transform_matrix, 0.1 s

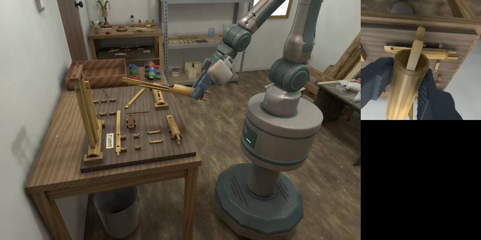R 472 100 932, 57 8 -82, 10 98 17, 36. Base. Camera 669 871 1356, -15 -81 -56, -99 17 2
matrix: -0.817 0.100 0.568 0.472 0.179 0.980 0.085 0.100 -0.549 0.171 -0.818 0.932; gripper: 0.036
base: 0.000 0.000 0.000

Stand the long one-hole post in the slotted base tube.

matrix: -0.788 0.223 0.574 0.484 0.275 0.961 0.005 0.111 -0.550 0.162 -0.819 0.930; gripper: 0.027
